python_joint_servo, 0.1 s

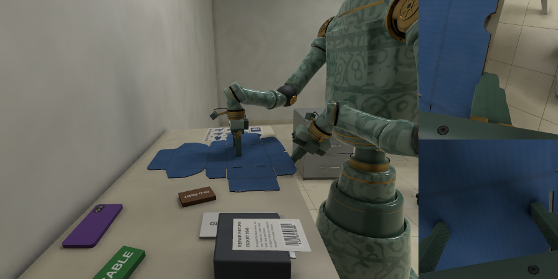R joints 42 -3 -38 74 68 -131 86, 486 -38 15, 0 0 -100, 1 -100 0, 100. L joints 22 42 -73 131 25 -80 8, 303 74 3, 46 -36 -81, -86 3 -51, 0. Torso joints 358. Base. Camera 549 874 349, 5 -95 -30, -100 -2 -7
right.servo_j([0.726, -0.047, -0.662, 1.300, 1.181, -2.293, 1.498])
right.gripper.move(0.100)
left.servo_j([0.387, 0.725, -1.283, 2.285, 0.435, -1.390, 0.132])
left.gripper.move(0.000)
torso.move(0.358)
base.move(0.000, 0.000, 0.000)

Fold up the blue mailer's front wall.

right.servo_j([0.723, -0.046, -0.669, 1.284, 1.172, -2.274, 1.486])
left.servo_j([0.430, 0.711, -1.246, 2.324, 0.533, -1.469, 0.137])
